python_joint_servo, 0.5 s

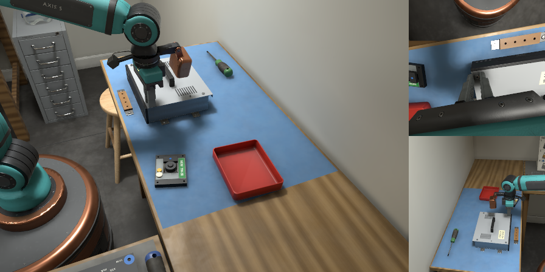R joints 29 -10 117 0 73 -24, 479 -231 74, -1 0 -100, 9 100 0, 15. Camera 195 -957 633, 40 62 -67, 85 -52 3
arm.servo_j([0.504, -0.180, 2.043, -0.002, 1.281, -0.411])
arm.gripper.move(0.015)

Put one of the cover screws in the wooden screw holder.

arm.servo_j([0.504, -0.182, 2.045, 0.000, 1.276, 0.798])
